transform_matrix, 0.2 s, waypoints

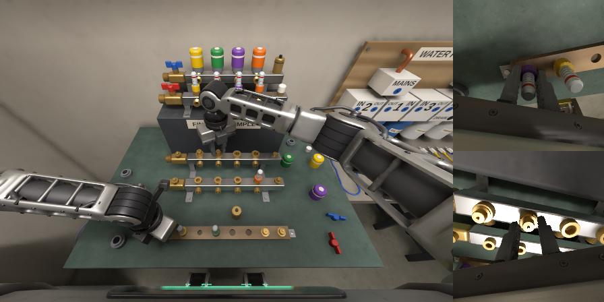R 462 30 921, -1 0 -100, 43 -90 0, 27. L 223 182 836, 0 0 -100, -42 -91 -1, 23. Base. Head 0 50. Camera 117 0 1331, 64 0 -77, 0 -100 0
right matrix: 0.904 0.427 -0.006 0.462 0.427 -0.904 -0.002 0.030 -0.006 -0.001 -1.000 0.921; gripper: 0.027
left matrix: 0.906 -0.422 0.003 0.223 -0.422 -0.906 0.004 0.182 0.001 -0.005 -1.000 0.836; gripper: 0.023
base: 0.000 0.000 0.000
head: 0.000 0.874

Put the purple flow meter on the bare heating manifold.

right matrix: 0.904 0.427 -0.005 0.453 0.427 -0.904 -0.001 0.023 -0.005 -0.001 -1.000 0.940
left matrix: 0.906 -0.423 0.003 0.234 -0.423 -0.906 0.004 0.177 0.001 -0.005 -1.000 0.858; gripper: 0.000
head: -0.001 0.871
